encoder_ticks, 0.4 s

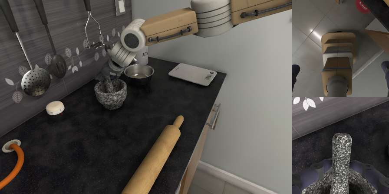R joints 71 13 94 20 35 20 39, 551 -646 1008, 26 -66 -70, -96 -28 -9, 29, tips 0 -22 145, 0 23 146. L joints 125 -14 -93 88 -79 34 -75, 283 -31 1226, 0 0 -100, 0 -100 0, 126, tips 0 75 146, 0 -74 147. Torso joints 669. Camera 565 38 1381, -21 -79 -58, -96 26 -1
2861,2200,3118,2272,2448,2274,2487,29,0,-22,145,0,23,146,3468,1886,993,3055,1154,2431,1200,126,0,75,146,0,-74,147,669

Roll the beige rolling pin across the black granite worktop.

2917,2139,3122,2346,2560,2299,2531,75,0,-47,145,0,45,147,3467,1887,993,3056,1154,2431,1200,126,0,75,146,0,-74,147,669
